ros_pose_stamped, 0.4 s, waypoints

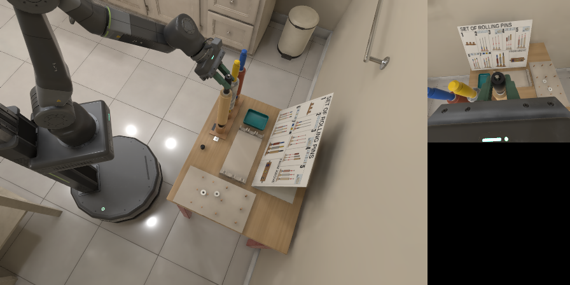R 653 -58 390, 59 -44 -67, -60 -80 0, 24. Base. Camera 454 -541 1092, 13 36 -92, 97 -24 4
pose: {position: {x: 0.6532, y: -0.0578, z: 0.3898}, orientation: {x: 0.868, y: -0.288, z: 0.384, w: 0.128}}
gripper: {position: 0.0240}
base: {forward: 0.0000, left: 0.0000, turn_left: 0.000}

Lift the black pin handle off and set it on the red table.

pose: {position: {x: 0.6525, y: -0.0575, z: 0.4581}, orientation: {x: 0.867, y: -0.289, z: 0.385, w: 0.128}}
gripper: {position: 0.0003}
base: {forward: 0.0001, left: -0.0008, turn_left: 0.000}
